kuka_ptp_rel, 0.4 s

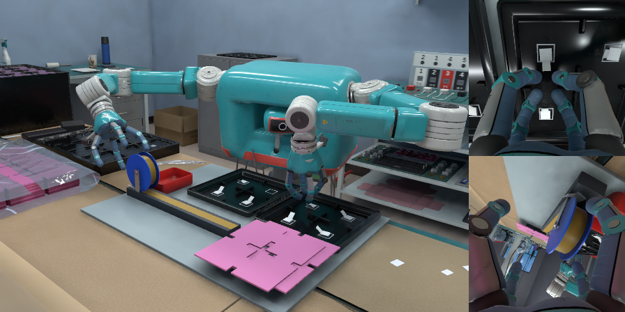R joints 66 77 -52 100 121 -54 -119, 533 -236 874, 24 71 -66, -87 46 19, 109, tips 0 -62 123, 64 0 122, 0 61 123, -61 0 123. L joints 82 61 -65 120 103 -96 23, 362 206 808, -21 4 -98, -56 81 16, 22, tips 0 18 123, 18 0 123, 0 -17 123, -18 0 123. Torso joints 274. Base. Camera 1293 535 1219, -82 -48 -31, -51 86 2

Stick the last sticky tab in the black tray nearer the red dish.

R: PTP_REL {A1 10.37, A2 -11.10, A3 -6.18, A4 -17.19, A5 -4.34, A6 -11.39, A7 13.67}
R: GRIP(109.6)
L: PTP_REL {A1 0.02, A2 -0.02, A3 0.01, A4 0.03, A5 0.01, A6 -0.01, A7 0.05}
